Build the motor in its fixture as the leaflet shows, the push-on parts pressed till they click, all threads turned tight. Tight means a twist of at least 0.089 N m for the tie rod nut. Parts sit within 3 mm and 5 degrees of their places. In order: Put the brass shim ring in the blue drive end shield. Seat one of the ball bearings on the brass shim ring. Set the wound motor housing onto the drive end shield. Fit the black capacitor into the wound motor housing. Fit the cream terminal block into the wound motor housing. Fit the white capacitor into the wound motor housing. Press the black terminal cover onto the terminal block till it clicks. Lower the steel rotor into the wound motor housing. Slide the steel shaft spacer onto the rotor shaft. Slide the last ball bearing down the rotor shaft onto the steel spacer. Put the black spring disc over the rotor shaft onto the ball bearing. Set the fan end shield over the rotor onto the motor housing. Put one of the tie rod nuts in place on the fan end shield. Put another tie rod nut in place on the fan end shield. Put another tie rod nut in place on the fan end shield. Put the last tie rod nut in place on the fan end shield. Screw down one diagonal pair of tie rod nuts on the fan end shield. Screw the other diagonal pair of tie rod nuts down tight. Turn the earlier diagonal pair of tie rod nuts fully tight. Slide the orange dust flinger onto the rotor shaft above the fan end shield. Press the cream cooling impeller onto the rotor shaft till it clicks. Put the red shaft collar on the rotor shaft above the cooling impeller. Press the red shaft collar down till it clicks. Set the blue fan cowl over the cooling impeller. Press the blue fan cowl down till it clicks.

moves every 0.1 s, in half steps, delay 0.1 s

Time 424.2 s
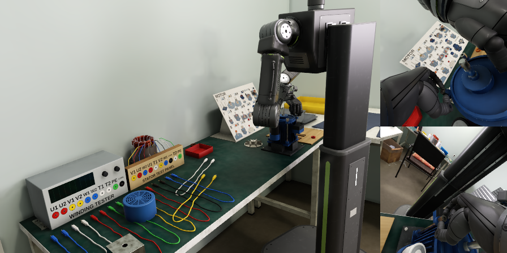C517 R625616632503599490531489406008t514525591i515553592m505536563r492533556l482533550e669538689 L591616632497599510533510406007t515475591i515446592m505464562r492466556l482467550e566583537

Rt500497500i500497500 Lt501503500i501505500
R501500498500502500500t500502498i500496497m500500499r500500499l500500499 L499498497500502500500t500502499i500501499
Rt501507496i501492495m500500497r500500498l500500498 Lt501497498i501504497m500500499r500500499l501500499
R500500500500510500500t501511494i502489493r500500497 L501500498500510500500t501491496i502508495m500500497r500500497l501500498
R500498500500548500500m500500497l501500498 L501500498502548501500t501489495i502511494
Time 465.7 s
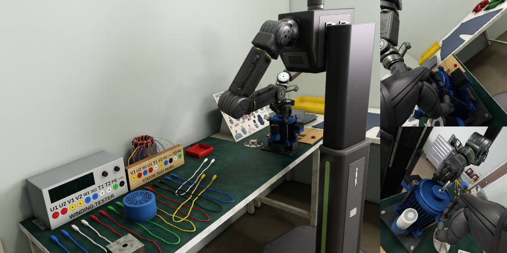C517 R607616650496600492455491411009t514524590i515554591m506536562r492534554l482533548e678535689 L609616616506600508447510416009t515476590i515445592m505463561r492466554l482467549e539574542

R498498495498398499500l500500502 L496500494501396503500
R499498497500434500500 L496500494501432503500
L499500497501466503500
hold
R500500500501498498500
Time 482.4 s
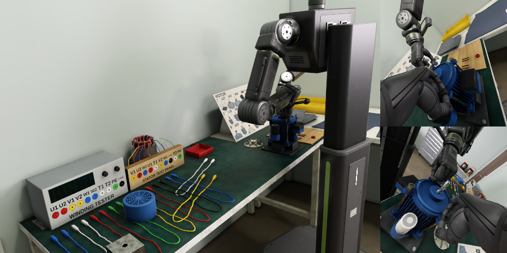C517 R608616649494600493433491426003t515528589i515550592m505536561r492534554l482533549e682535688 L609616616501599510483510402005t514474590i515450592m505463562r492467555l482467550e553578534

R501496498498588504500t501509496i502488494m500500497l501501498 L500498500498636499500t501490495i502510494
R501496498498588504500m500500497r500500498 L502498501498640499500t501489495i502511494m500500497r500500498l501500498e370408670
R504496500499590502500t501509496i502490495r500500498l500500498 L502496501499642497500m500500497r500500498l501500498
R505498503501592503500t501511495i501490494m500500497r500500498l500500498 L500496500499640497500t503488495i502510495r500500498
R505498503503592504500r500500498 L497496501498640499500m500500497r500500498l500500498e479400697
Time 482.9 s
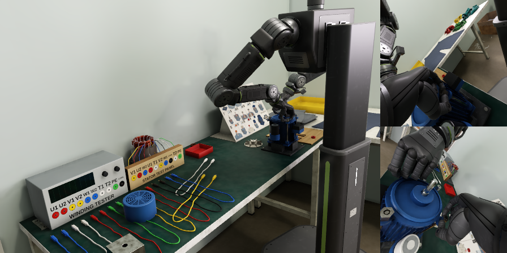C517 R608616649491600497402491481003t515528590i516549592m505536557r492534551l483533546e699545678 L610616616509600505408510462003t513473590i516452591m505463557r492466552l483467547e525563563

R505498503504594502500t502512495i502488494m500500497r500500498l500500498 L499498502497640501500
R505496503501578503500r500501498 L500496500496618498500m500500498r500500498l500500498
R505496503501550503500 L501496498497574496500
Rt500510494i503486492m500501499l500501499 L501496498i500511493m500499498r499499498
R502498501 L501496498500512500500
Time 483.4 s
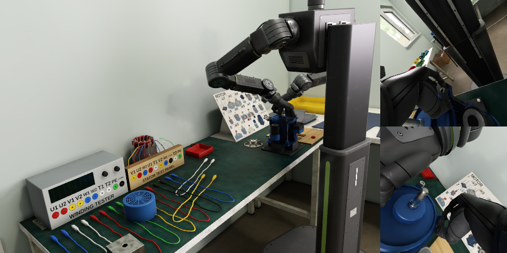C517 R608616650490599503406489533002t517529590i515550593m505536554r492534548l482533544e705560662 L610616616509599496409510540002t514472590i518451592m505463554r492467549l483467544e525550595

Rr499501499
Lt504490495i494510493r500499499l500499499
Rt499508496i502490494 Lt504492496i494508495
Rt500503498i501496498r501500500 L501498498t502497499i497504498l501500500
R503498499500498500500t500499500i500501500r501499501 L500498500500498500500t499500500i504501500r500501501l500501501
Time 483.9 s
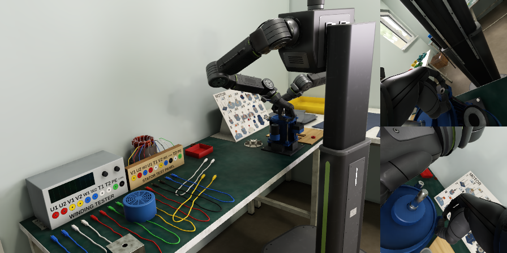C517 R608616650490599504407489535003t517529590i515550593m505537553r491535548l482534543e706560661 L610616615509600496410510543002t514472590i518451592m505462553r492465548l482466543e526549596

Rt500498500 Lt498501499i505500499
R503500499501490498500t500497500i500502500 L500500500500492500500t499502500i504499499
R499502497501458498500t500497500i500502499 L498500499500460500500t499503500i502499499
R497502496501422498500t500496500i499504499 L496500498500424500500t501504500i500495500m500501503r500500501l501500501
R497500496498396499500t500498500 L497500496500396500500i494495500m500500505r500500503l500500503
